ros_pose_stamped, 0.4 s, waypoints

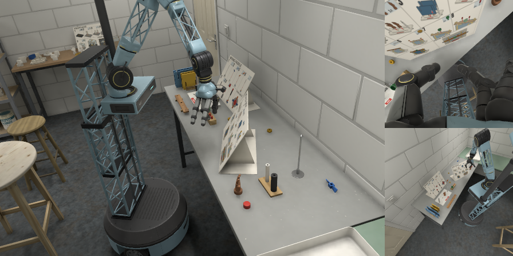R 583 -125 266, 8 -2 -100, -36 -93 -1, 40, tips 0 -33 176, 30 125 157, 0 30 178, -30 125 157. Base. Camera 855 -1483 1034, -23 82 -52, 97 20 -11
pose: {position: {x: 0.5833, y: -0.1254, z: 0.2656}, orientation: {x: 0.982, y: -0.185, z: 0.043, w: 0.003}}
gripper: {position: 0.0399}
thumb: {thumb_x: 0.0000, thumb_y: -0.0328, thumb_z: 0.1757}
index: {index_x: 0.0303, index_y: 0.1246, index_z: 0.1568}
middle: {middle_x: 0.0000, middle_y: 0.0304, middle_z: 0.1779}
ring: {ring_x: -0.0303, ring_y: 0.1247, ring_z: 0.1568}
base: {forward: 0.0000, left: 0.0000, turn_left: 0.000}

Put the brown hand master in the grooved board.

pose: {position: {x: 0.6443, y: -0.2495, z: 0.2514}, orientation: {x: 0.908, y: -0.417, z: 0.038, w: 0.016}}
gripper: {position: 0.0402}
thumb: {thumb_x: 0.0000, thumb_y: -0.0318, thumb_z: 0.1749}
middle: {middle_x: 0.0000, middle_y: 0.0300, middle_z: 0.1780}
